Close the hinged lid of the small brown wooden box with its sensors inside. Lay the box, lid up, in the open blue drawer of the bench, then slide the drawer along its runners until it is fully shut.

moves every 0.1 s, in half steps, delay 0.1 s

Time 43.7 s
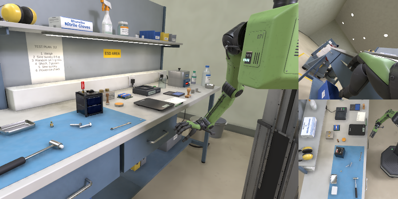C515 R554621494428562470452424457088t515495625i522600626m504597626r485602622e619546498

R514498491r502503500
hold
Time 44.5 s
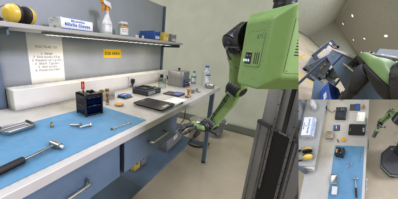C515 R556621492428562469452423457096t515488623i521603625m504606625r487607622e620545498

hold
hold
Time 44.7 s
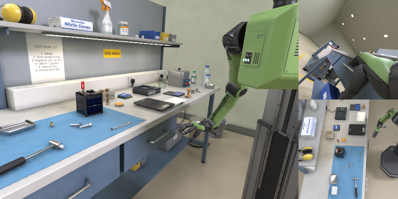C515 R556621492428562469452423457096t515488623i521603625m504606625r487607622e620545498

hold
hold
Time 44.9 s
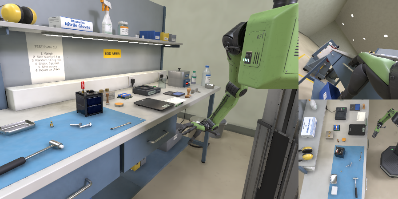C515 R556621492428562469452423457096t515488623i521603625m504606625r487607622e620545498

done
